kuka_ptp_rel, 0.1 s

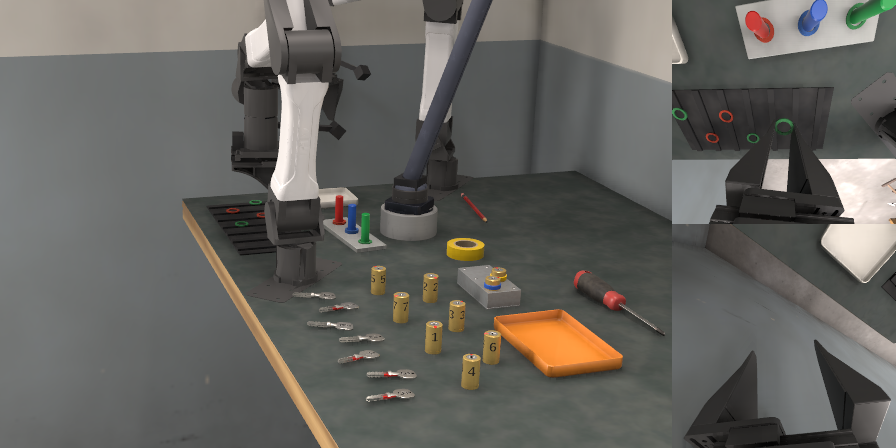R joints 12 -2 104 71 90 14, 301 -236 976, 10 3 -99, 3 100 3, 75. L joints 44 -13 127 65 90 76, 176 128 922, 1 -1 -100, -53 85 -1, 22. Camera -741 1737 1481, 43 -85 -31, -89 -46 2

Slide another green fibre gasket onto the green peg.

L: PTP_REL {A1 5.53, A2 -1.64, A3 0.69, A4 1.04, A5 -0.03, A6 3.51}
L: GRIP(12.2)
